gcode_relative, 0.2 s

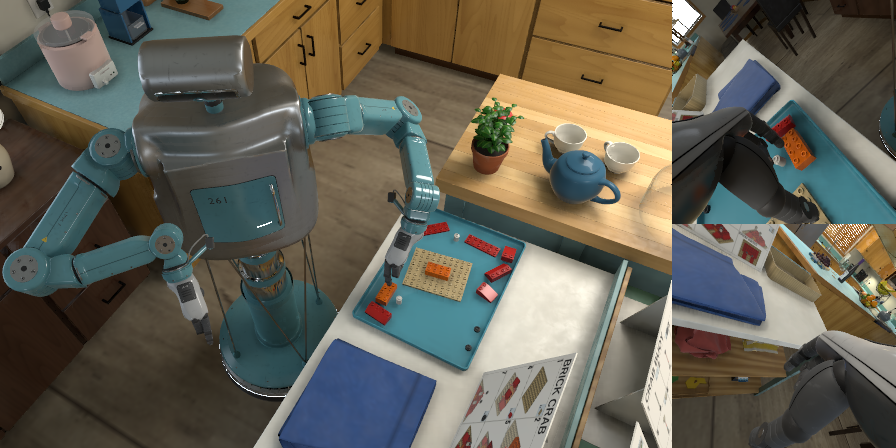R 352 -123 983, 0 0 -100, 99 16 0, 54, tips 15 0 124, 16 95 125, 6 43 74. L 246 366 890, -7 6 -100, -74 67 9, 53, tips 15 -1 125, 15 -93 125, 7 -44 74. Base. Camera 1050 115 2130, -62 8 -78, 19 98 -6

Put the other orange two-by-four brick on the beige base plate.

T1 G91 G1 X0.0 Y0.0 Z0.0 A0.0 B0.0 C0.0 S55.0
T2 G91 G1 X-1.1 Y-4.3 Z-9.4 A0.4 B0.0 C-0.1 S52.5
